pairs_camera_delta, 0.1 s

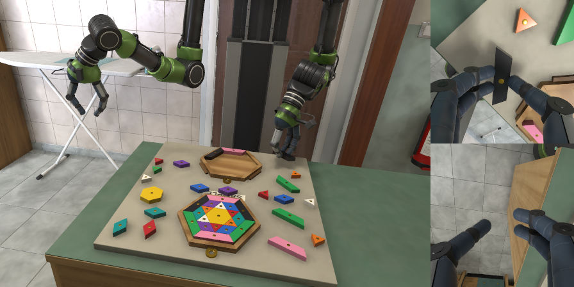R -380 -102 883, -5 89 45, 100 1 9, 27, tips 0 -23 145, 12 22 147, -12 22 147. L 206 24 888, -2 89 46, -77 28 -57, 15, tips 0 15 145, 12 -17 146, -12 -17 146. Base. Camera 1307, 5 -89 -45

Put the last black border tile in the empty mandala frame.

R: position x=+0 y=+0 z=+0 rotation rx=+0.0 ry=+0.0 rz=-0.1 thumb thumb_x=+0 thumb_y=+1 thumb_z=+0 index index_x=+0 index_y=+0 index_z=+0 middle middle_x=+0 middle_y=+1 middle_z=+0 | L: position x=-64 y=-7 z=+1 rotation rx=+2.1 ry=+12.7 rz=+1.7 grip=-15 thumb thumb_x=+0 thumb_y=-6 thumb_z=-2 index index_x=+0 index_y=+6 index_z=-2 middle middle_x=+0 middle_y=+4 middle_z=-2 | base forward=+0 left=+0 turn_left=+0.0
